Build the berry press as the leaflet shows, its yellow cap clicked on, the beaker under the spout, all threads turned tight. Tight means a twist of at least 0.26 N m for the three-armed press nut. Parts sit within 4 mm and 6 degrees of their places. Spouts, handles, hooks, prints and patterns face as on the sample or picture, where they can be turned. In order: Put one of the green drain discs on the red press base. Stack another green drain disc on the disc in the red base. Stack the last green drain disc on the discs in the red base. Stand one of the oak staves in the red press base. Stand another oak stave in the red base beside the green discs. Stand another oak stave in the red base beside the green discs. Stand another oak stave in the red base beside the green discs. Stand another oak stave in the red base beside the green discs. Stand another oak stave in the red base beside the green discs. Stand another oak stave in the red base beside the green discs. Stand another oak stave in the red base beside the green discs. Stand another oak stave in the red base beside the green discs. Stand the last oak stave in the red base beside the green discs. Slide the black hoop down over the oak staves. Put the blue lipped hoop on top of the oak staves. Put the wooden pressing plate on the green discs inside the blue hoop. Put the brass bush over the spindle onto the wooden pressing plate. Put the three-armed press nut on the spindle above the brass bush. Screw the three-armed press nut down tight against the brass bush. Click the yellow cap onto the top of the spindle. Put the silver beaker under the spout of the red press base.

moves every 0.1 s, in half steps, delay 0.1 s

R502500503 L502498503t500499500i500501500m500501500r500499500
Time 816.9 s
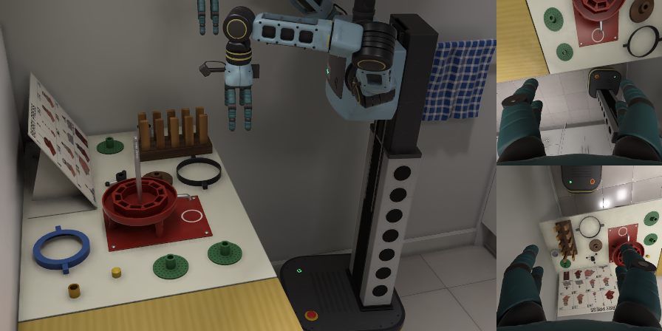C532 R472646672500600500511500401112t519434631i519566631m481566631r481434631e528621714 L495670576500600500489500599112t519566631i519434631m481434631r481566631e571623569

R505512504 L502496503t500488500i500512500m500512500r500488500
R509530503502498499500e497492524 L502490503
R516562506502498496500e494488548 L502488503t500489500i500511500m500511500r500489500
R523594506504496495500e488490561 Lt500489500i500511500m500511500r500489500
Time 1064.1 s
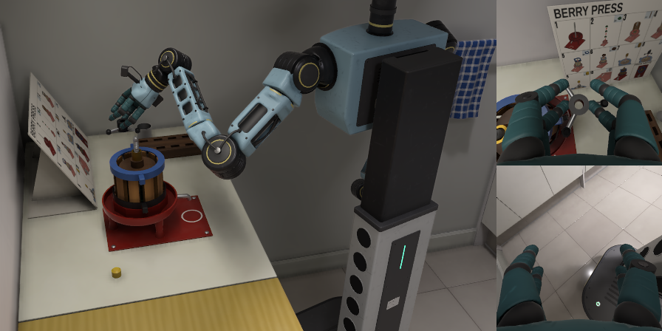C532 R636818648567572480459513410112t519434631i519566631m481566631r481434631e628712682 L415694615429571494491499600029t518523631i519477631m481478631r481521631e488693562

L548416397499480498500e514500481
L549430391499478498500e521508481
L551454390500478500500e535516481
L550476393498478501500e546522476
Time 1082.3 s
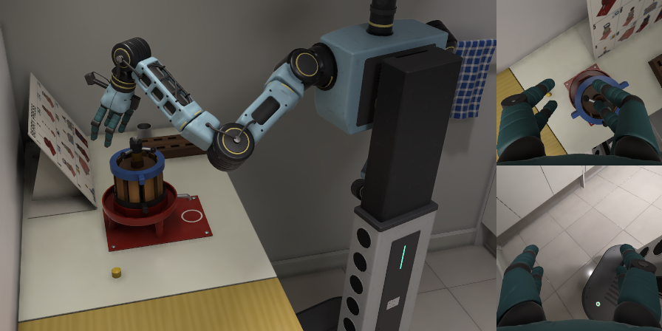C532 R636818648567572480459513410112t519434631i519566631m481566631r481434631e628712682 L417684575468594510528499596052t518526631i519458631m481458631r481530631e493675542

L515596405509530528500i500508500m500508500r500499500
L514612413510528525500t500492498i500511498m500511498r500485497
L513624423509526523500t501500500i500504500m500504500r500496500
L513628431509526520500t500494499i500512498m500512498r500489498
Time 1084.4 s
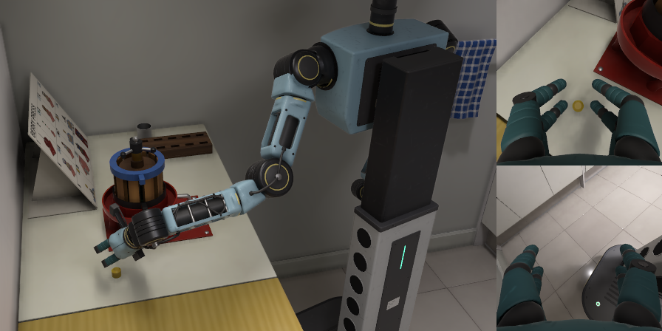C532 R636818648567572480459513410112t519434631i519566631m481566631r481434631e628712682 L421745535449571549570501572035t519526631i519474631m481474631r481525631e515698547

L498552501
L498548501
L501540502
hold
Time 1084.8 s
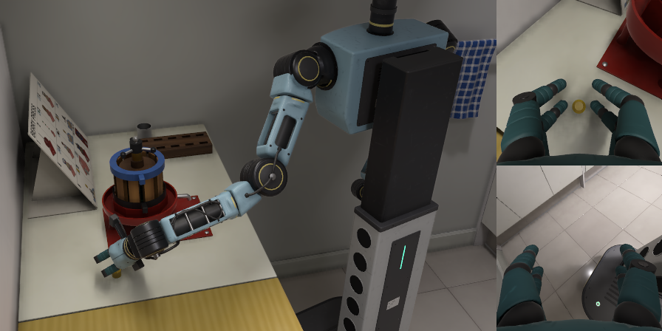C532 R636818648567572480459513410112t519434631i519566631m481566631r481434631e628712682 L420754535449570549569500572035t519526631i519474631m481474631r481525631e511698549

L503510501
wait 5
L501500502
hold
hold
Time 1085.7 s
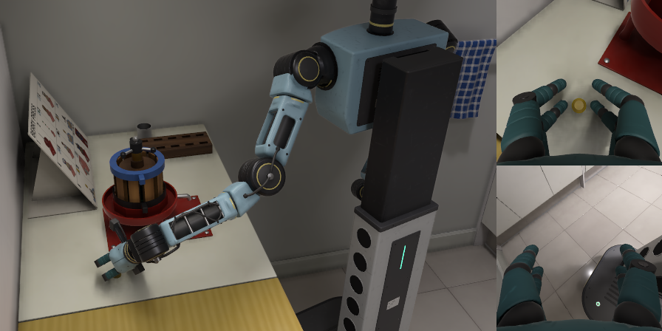C532 R636818648567572480459513410112t519434631i519566631m481566631r481434631e628712682 L420756535449571549569500572035t519526631i519474631m481474631r481525631e510698549

L500498500
hold
hold
L501498502
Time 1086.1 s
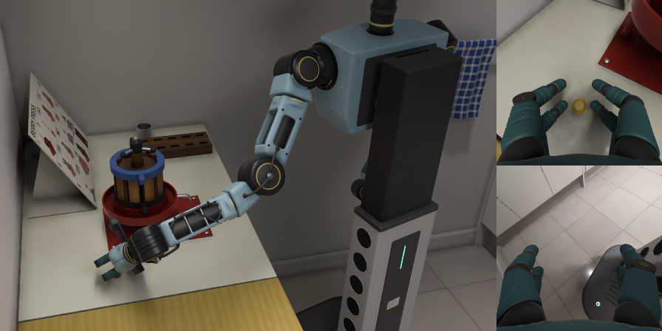C532 R636818648567572480459513410112t519434631i519566631m481566631r481434631e628712682 L420756535449570549569500572035t519526631i519474631m481474631r481525631e510698549

Lt500497500i500503500m500508500r500491500
Lm500515497r500485497
Li500503500m500515497r500485497
Lm500515496r500485496
Lm500516495r500484495
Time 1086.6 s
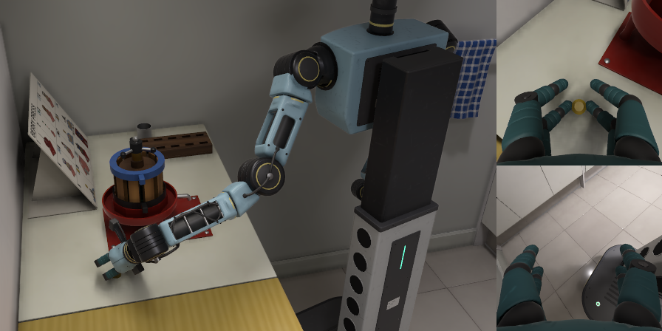C532 R636818648567572480459513410112t519434631i519566631m481566631r481434631e628712682 L420756535449571549569500572030t519523631i519477631m481482630r481517630e510698549

Lm500516494r500484494
hold
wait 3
L502480503
L503458508500502500500
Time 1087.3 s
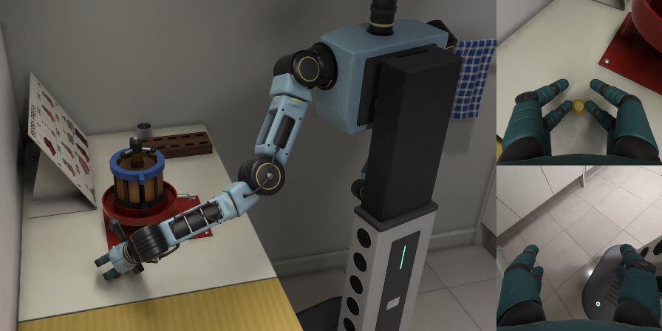C532 R636818648567572480459513410112t519434631i519566631m481566631r481434631e628712682 L420756535449571549569500572029t519523631i519477631m481483631r481516631e510698549

L506426523500504500500
L508402540500506500500
L511386555500508500500
L512376564500510500500
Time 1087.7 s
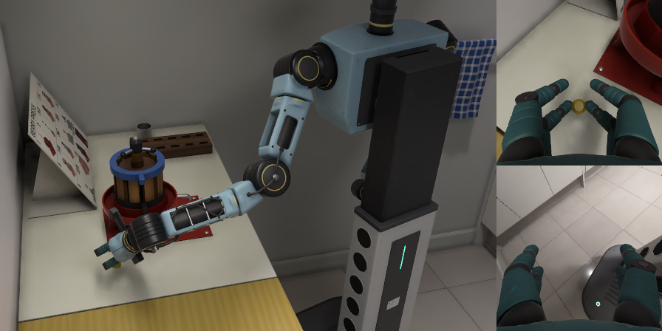C532 R636818648567572480459513410112t519434631i519566631m481566631r481434631e628712682 L420747538449571549570500571029t519523631i519477631m481483631r481516631e514699548

L512372567502510499500e528492481
L511372570503510501500e518488480
L511372570503510501500
L512372571503512501500
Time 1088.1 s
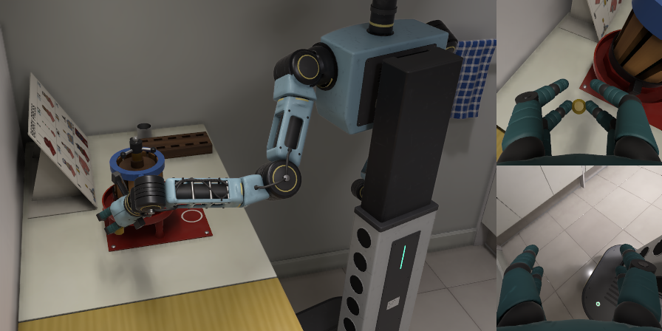C532 R636818648567572480459513410112t519434631i519566631m481566631r481434631e628712682 L422728547452571551573500568029t519523631i519477631m481483631r481516631e520698545

L514374573502512499500
L513376576500512500500
L513380583500512500500
L514386592501514502500
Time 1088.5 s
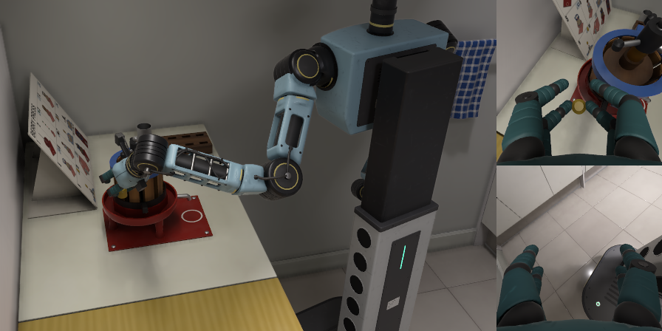C532 R636818648567572480459513410112t519434631i519566631m481566631r481434631e628712682 L423711557454571554576500564029t519523631i519477631m481483631r481516631e519695543

L516392598503514501500
L517400602503516501500
L518414601502516499500
L518432597502516499500
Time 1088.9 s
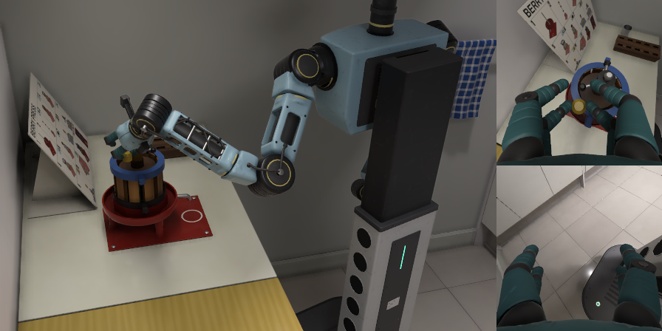C532 R636818648567572480459513410112t519434631i519566631m481566631r481434631e628712682 L426693571458571557581500559029t519523631i519477631m481483631r481516631e514692542

L515462579500512500500
L511488558501508502500
L506502534
hold
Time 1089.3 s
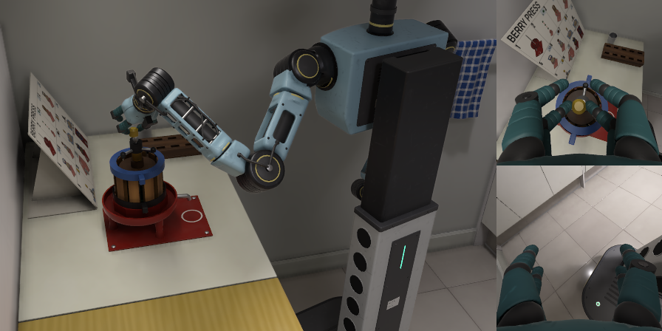C532 R636818648567572480459513410112t519434631i519566631m481566631r481434631e628712682 L428684587463571560585500553029t519523631i519477631m481483631r481516631e509690542

L503502505
hold
hold
hold
